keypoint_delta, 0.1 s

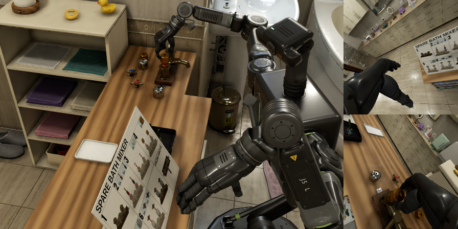R -14 902 1509, 1 100 0, -92 1 -40, 20, tips 15 23 124, 15 70 125, 7 45 63, -10 43 56, -22 42 51. L 92 623 500, 0 100 0, 99 0 16, 96, tips 15 12 123, 21 -106 124, 4 -106 125, -13 -107 122, -28 -104 102. Base. Camera 1838, 1 64 77, 100 -2 0

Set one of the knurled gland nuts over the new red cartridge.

R500506501486500493514500505t502522494i503479494m500500501r500500500l501499500 L500500500 B500500500
